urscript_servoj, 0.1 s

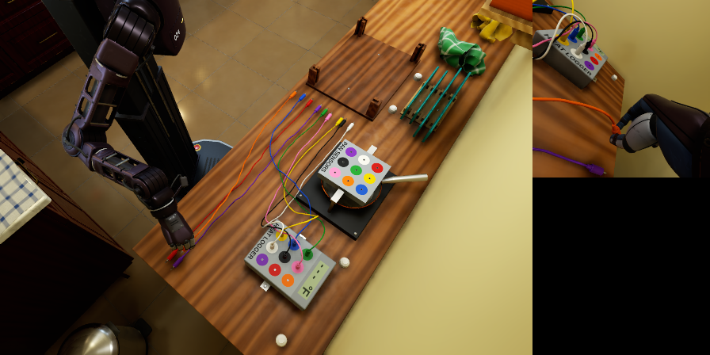R joints -41 33 52 115 27 -63 23, 225 -563 118, -2 -19 -98, 71 -69 12, 2, tips 13 30 105, 13 51 105, 5 37 56, -8 35 50, -18 34 46. Torso joints 799. Base. Camera 476 -764 942, -7 46 -89, 99 12 -2
servoj([-0.7156, 0.5724, 0.9047, 2.0015, 0.4641, -1.1010, 0.4029])
rq_move(250)
set_thumb([0.013, 0.030, 0.105])
set_index([0.013, 0.051, 0.105])
set_middle([0.005, 0.037, 0.056])
set_ring([-0.008, 0.035, 0.050])
set_little([-0.018, 0.034, 0.046])
set_torso([0.799])
set_base([0.000, 0.000, 0.0000])

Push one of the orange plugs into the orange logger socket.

servoj([-0.6287, 0.6517, 0.8885, 1.9030, 0.5580, -1.0813, 0.4919])
rq_move(255)
set_thumb([0.013, 0.036, 0.103])
set_index([0.014, 0.045, 0.103])
set_ring([-0.008, 0.035, 0.049])
set_base([0.000, 0.000, -0.0001])
